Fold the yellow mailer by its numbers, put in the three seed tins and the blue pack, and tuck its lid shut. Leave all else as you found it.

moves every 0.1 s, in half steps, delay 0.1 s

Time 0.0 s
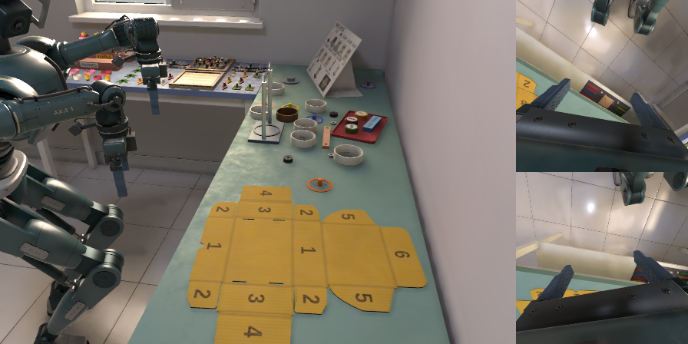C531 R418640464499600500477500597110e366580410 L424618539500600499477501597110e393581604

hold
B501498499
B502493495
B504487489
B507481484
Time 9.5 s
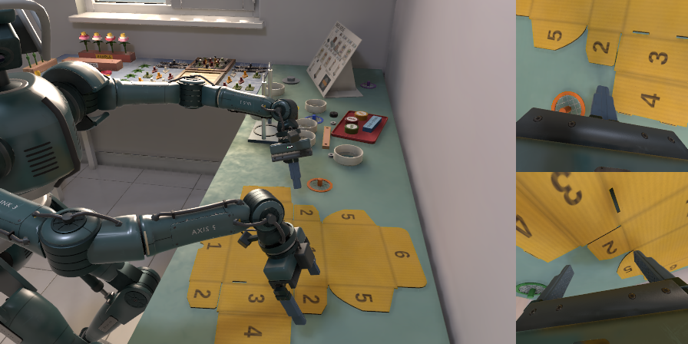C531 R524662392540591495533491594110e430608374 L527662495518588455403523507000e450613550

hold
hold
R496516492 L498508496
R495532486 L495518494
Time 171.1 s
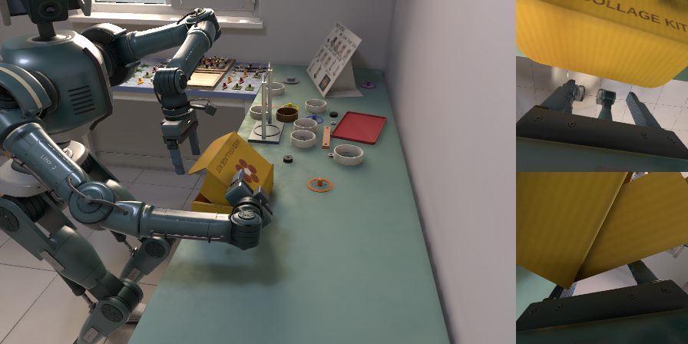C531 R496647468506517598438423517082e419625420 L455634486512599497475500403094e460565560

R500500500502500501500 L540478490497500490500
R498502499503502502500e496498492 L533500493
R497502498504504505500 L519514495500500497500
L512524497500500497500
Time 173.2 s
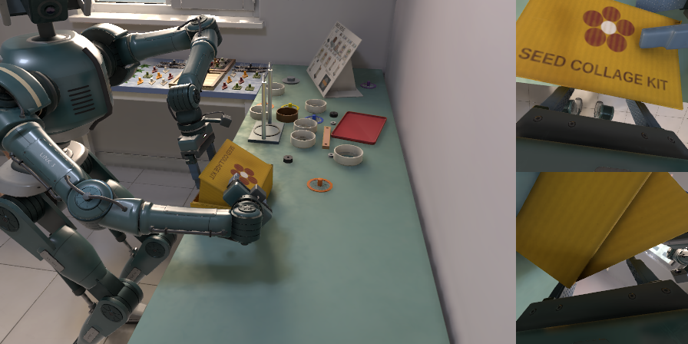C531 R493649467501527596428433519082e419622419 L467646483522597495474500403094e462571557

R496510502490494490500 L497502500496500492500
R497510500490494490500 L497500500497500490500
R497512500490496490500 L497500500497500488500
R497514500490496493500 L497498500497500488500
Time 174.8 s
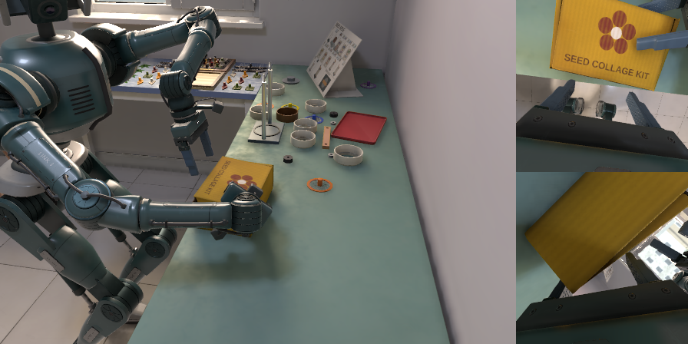C531 R492654467499541591418448522082e419622418 L467637490516599496474500403094e462567564

L555506514506500522500
R500504500
hold
hold
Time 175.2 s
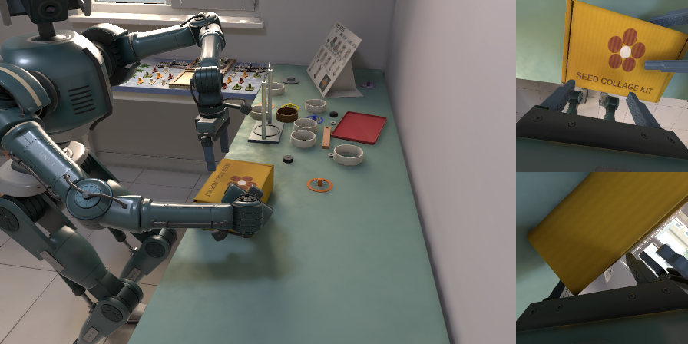C531 R492654467499541591418448522082e419622418 L473638492506600498474500403094e462570566

hold
L500500500
hold
L501514498502500504500
L505538496504500511500
R501486486 L504548498503500512500
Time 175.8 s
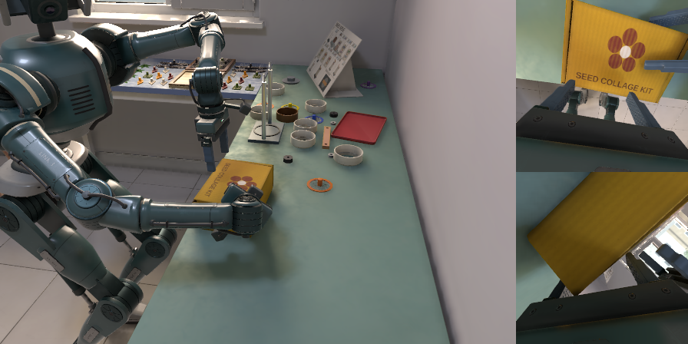C531 R492654467499541591418448522082e419622418 L474639492506600499474500403094e463571565

R500460460498500499500 L501540498
R493440437 L498526499
R482444425 L500518500
R476452423e479472459 L500514500
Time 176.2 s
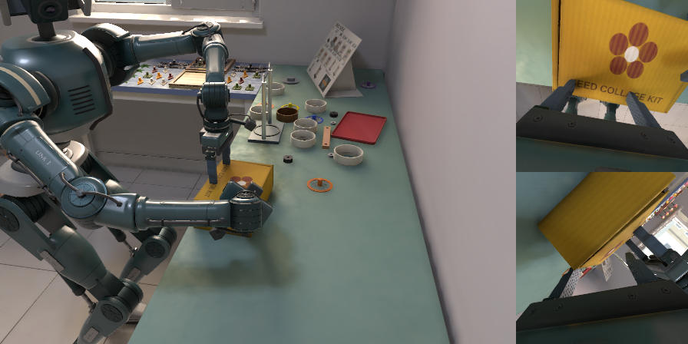C531 R491646457499542591417449523082e417617412 L474648491500600500474500403094e464577563

R474456422
R479466439 L500480507
R491484473 L497440518e494460521
L492420540
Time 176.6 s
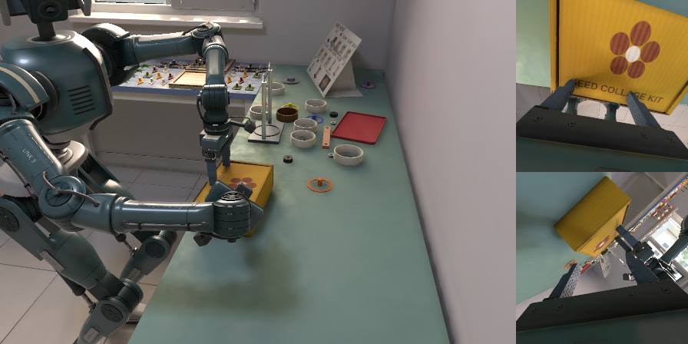C531 R487638443499542591417448523082e414613406 L474648492500600500474500403094e464577564

L487426566
L485436582
L483440585
L487454566
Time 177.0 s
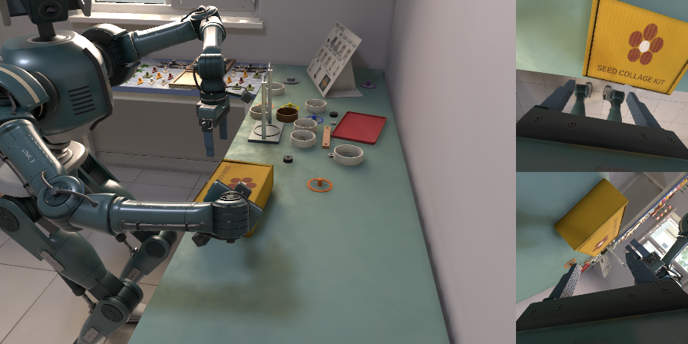C531 R487637443499542591417448523082e414613406 L471632505501600500474500403094e461567578

L494480531
hold
hold
L500500500
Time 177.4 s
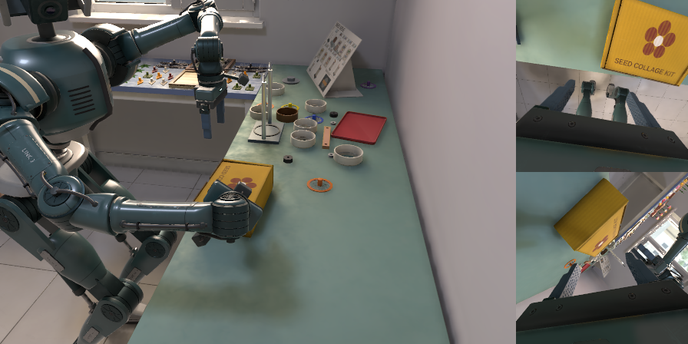C531 R487637443499542591417448523082e414613406 L470626513501600500474500404094e459564587

hold
hold
hold
hold
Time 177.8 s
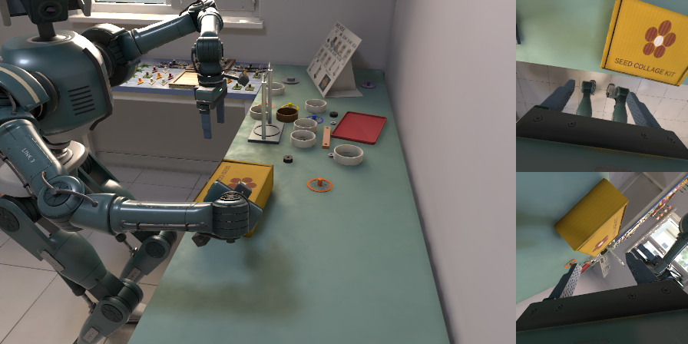C531 R487637443499542591417448523082e414613406 L470626513500600500474500404094e459564587

hold
hold
hold
hold
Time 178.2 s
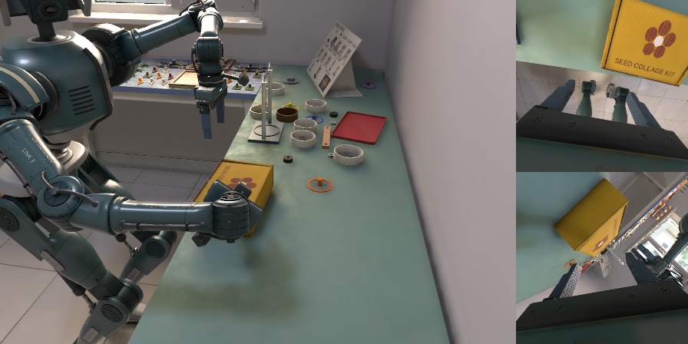C531 R487637443499542591417448523082e414613406 L470626513500600500474500404094e459564586

done
